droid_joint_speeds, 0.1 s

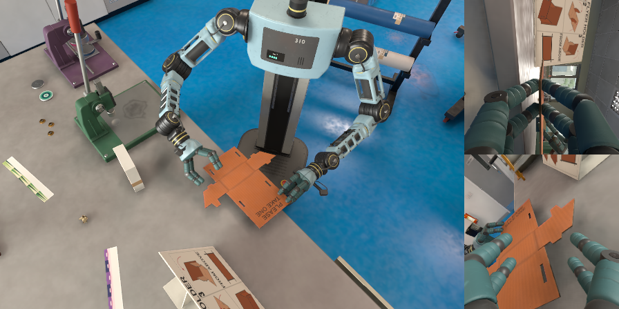R joints 30 44 -30 90 -79 50 -105, 585 -152 68, 44 80 -41, 54 -60 -59, 72, tips 19 -45 131, 19 44 131, -19 44 132, -19 -44 131. L joints 6 34 -29 101 -17 2 -131, 576 119 33, 85 -53 0, 0 0 100, 0, tips 19 5 130, 19 -8 131, -19 -8 131, -19 5 130. Torso joints 710. Base. Camera 1109 90 1060, -52 -16 -84, -30 96 1

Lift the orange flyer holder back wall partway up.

[-0.01, -0.01, 0.00, -0.05, 0.02, -0.02, 0.05, 0.34, 0.000, 0.000, 0.000, 0.000, 0.000, 0.000, 0.000, 0.000, 0.000, 0.000, 0.000, 0.000, 0.05, 0.12, -0.03, 0.13, 0.04, -0.11, 0.09, 1.00, 0.000, 0.000, 0.000, 0.000, 0.000, 0.000, 0.000, 0.000, 0.000, 0.000, 0.000, 0.000, 0.000, 0.000, 0.000, 0.00]
